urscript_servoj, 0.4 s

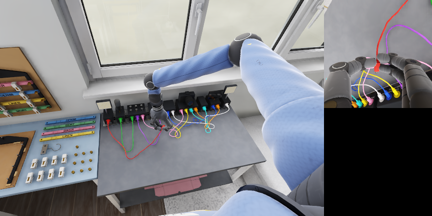R joints 81 29 -115 92 -71 -2 108, 682 -154 101, -18 -13 -97, 69 69 -22, 2, tips 0 -15 158, 15 7 160, -15 13 160. Torso joints 893. Base. Head -16 49. Camera 134 40 961, 63 -21 -75, -28 -96 4
servoj([1.4118, 0.5103, -2.0054, 1.6059, -1.2305, -0.0387, 1.8910])
rq_move(251)
set_thumb([0.000, -0.015, 0.158])
set_index([0.015, 0.007, 0.160])
set_middle([-0.015, 0.013, 0.160])
set_torso([0.893])
set_base([0.000, 0.000, 0.0000])
set_head([-0.2840, 0.8510])

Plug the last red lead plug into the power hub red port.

servoj([1.4456, 0.3080, -2.1196, 1.4015, -1.2722, -0.0096, 1.4138])
rq_move(255)
set_thumb([0.000, 0.005, 0.145])
set_index([0.015, -0.011, 0.149])
set_middle([-0.015, -0.005, 0.150])
set_base([0.000, 0.000, -0.0001])
